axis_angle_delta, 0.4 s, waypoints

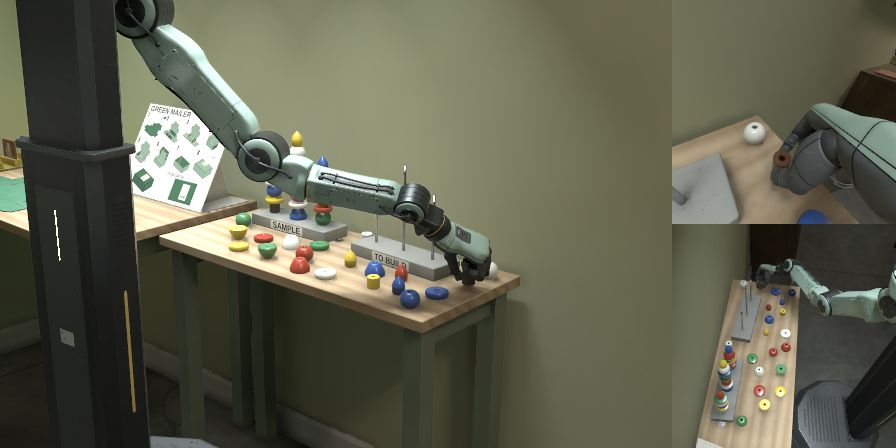R 504 -592 33, 39 20 -90, 46 -89 1, 12, tips 19 33 148, 21 76 150, 8 52 86, -13 48 77. Camera -1238 -1545 738, 76 59 -28, 61 -79 0

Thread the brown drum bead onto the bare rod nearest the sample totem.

position: -0.4 3.9 4.6; rotation: -0.02 0.08 -1.00 0.5; gripper: 0.0; thumb: 0.2 1.8 -0.5; index: 0.3 -1.7 -0.6; middle: 0.0 0.0 -0.7; ring: 0.0 0.1 -0.5
